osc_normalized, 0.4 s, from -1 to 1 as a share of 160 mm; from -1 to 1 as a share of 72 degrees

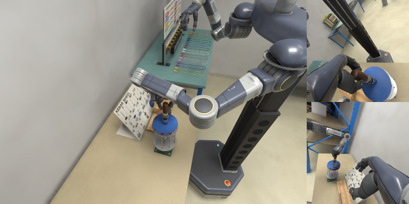R 331 -292 1371, 0 42 -91, 79 55 26, 56, tips 15 11 124, 24 82 125, 7 82 126, -10 40 66, -21 39 60. L 468 124 1129, 0 0 -100, 93 36 0, 25, tips 14 -26 124, 23 -66 125, 6 -67 125, -10 -43 56, -22 -42 51. Base. Camera 474 711 1753, 7 -71 -71, -100 -6 -4

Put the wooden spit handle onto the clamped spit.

[0.002, 0.000, 0.000, 0.000, 0.000, 0.000, -0.17, 0.000, 0.000, 0.000, 0.000, 0.000, 0.000, 0.000, 0.000, 0.000, 0.000, 0.000, 0.000, 0.000, 0.000, 0.000, 0.000, 0.000, -0.001, 0.002, 0.001, 0.535, 0.30, 0.003, 0.067, 0.008, 0.003, -0.056, 0.008, 0.000, -0.050, 0.007, 0.000, 0.000, 0.000, 0.000, 0.000, 0.000, 0.000, 0.000, 0.000]
